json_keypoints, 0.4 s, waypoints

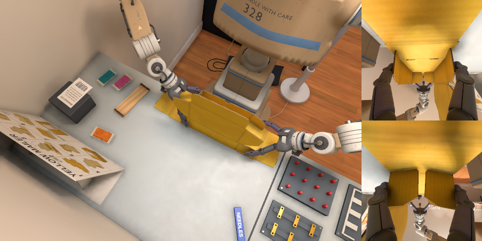R 385 -104 34, -2 72 -69, -100 -3 0, 126, tips 0 -78 144, 0 76 145. L 375 150 42, 2 -71 -70, 100 3 0, 125, tips 0 75 145, 0 -66 149. Base. Camera 784 57 873, -35 -20 -91, -51 86 1
{"right": {"points": [387.2, -190.2, 117.4, 457.6, -101.4, 34.4, 311.5, -106.0, 34.1], "thumb": [0.0, -77.8, 144.4], "index": [0.0, 75.7, 145.4]}, "left": {"points": [372.9, 234.7, 126.4, 447.6, 152.0, 41.5, 303.1, 147.2, 42.1], "thumb": [0.0, 75.2, 145.3], "index": [0.0, -65.9, 149.4]}, "base": [0.0, 0.0, 0.000]}

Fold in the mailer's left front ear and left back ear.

{"right": {"points": [386.5, -190.7, 115.0, 454.9, -102.2, 31.8, 313.2, -106.5, 31.5], "thumb": [0.0, -69.9, 147.5], "index": [0.0, 61.8, 149.9]}, "left": {"points": [373.2, 232.1, 125.9, 436.4, 149.0, 41.1, 314.8, 145.1, 41.6], "thumb": [0.0, 65.8, 149.3], "index": [0.0, -51.1, 150.6]}, "base": [0.1, 0.1, 0.000]}
